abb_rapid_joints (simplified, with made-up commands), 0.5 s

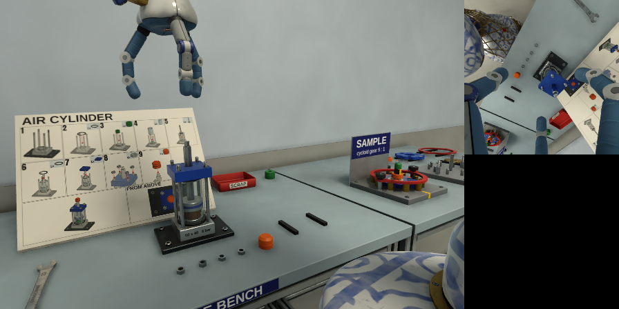R joints -4 13 28 86 -6 82 32, 445 197 1151, 0 1 -100, 100 0 0, 104, tips 0 -60 146, 52 30 146, -52 30 146. Torso joints 529. Base. Camera 25 334 1126, 85 -49 -20, -51 -86 -4
MoveAbsJ [-3.9,13.4,28.2,85.7,-6.1,82.2,32.4], v10, fine, tool0;
g_MoveTo 104.3;
Set_thumb [0.0,-60.4,146.5];
Set_index [51.9,30.0,146.3];
Set_middle [-52.2,29.8,146.5];
Set_torso [528.6];
Set_base [0.0,0.0,0.0];

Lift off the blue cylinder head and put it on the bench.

MoveAbsJ [0.9,23.2,27.4,79.9,-10.6,79.2,29.4], v200, fine, tool0;
g_MoveTo 104.7;
Set_thumb [0.0,-60.9,146.8];
Set_index [52.2,30.3,146.3];
Set_middle [-52.5,30.0,146.5];
Set_base [-0.1,0.0,0.0];
